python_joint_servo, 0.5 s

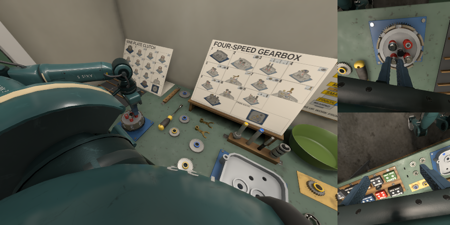R joints 119 -11 64 118 49 101 62, 191 -453 352, 0 0 -100, 0 100 0, 110. L joints 87 110 -93 131 -93 85 -166, 247 437 97, 0 0 -100, 13 99 0, 14. Torso joints 401. Base. Head 44 46. Camera 87 56 485, 50 48 -72, 69 -72 0
right.servo_j([2.083, -0.192, 1.113, 2.056, 0.854, 1.761, 1.084])
right.gripper.move(0.110)
left.servo_j([1.516, 1.919, -1.629, 2.291, -1.629, 1.480, -2.903])
left.gripper.move(0.014)
torso.move(0.401)
base.move(0.000, 0.000, 0.000)
head.move(0.767, 0.806)

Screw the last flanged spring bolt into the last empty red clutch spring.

left.servo_j([1.530, 1.885, -1.598, 2.262, -1.611, 1.489, -2.813])
left.gripper.move(0.020)
